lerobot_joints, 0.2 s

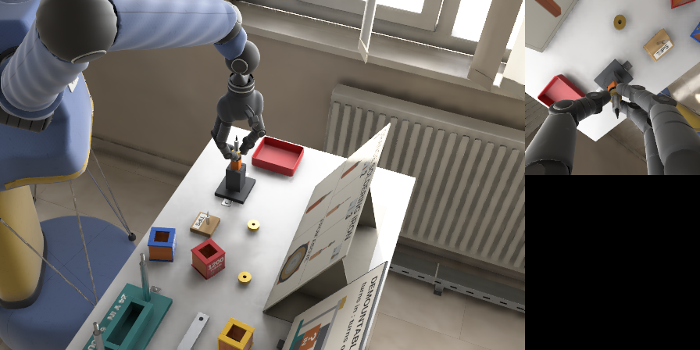R joints -22 140 31 131 -57 32 -30, 562 -303 137, -1 0 -100, -97 -24 1, 6, tips 0 -14 176, 15 15 177, -15 15 177. Torso joints 492. Camera 409 -1487 1182, 13 71 -69, 99 -13 5
{"j1.pos": -22.2, "j2.pos": 139.9, "j3.pos": 31.4, "j4.pos": 130.6, "j5.pos": -57.0, "j6.pos": 32.2, "j7.pos": -30.0, "grip.pos": 4, "thumb_x.pos": 0.0, "thumb_y.pos": -13.7, "thumb_z.pos": 175.7, "index_x.pos": 15.2, "index_y.pos": 15.2, "index_z.pos": 177.2, "middle_x.pos": -15.2, "middle_y.pos": 14.8, "middle_z.pos": 177.1, "t1.pos": 491.6}

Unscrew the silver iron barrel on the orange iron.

{"j1.pos": -21.7, "j2.pos": 140.6, "j3.pos": 30.7, "j4.pos": 130.9, "j5.pos": -56.1, "j6.pos": 32.2, "j7.pos": -53.6, "grip.pos": 0, "thumb_x.pos": 0.0, "thumb_y.pos": 7.6, "thumb_z.pos": 164.7, "index_x.pos": 15.2, "index_y.pos": -1.9, "index_z.pos": 170.2, "middle_x.pos": -15.2, "middle_y.pos": -2.0, "middle_z.pos": 170.2, "t1.pos": 491.7}
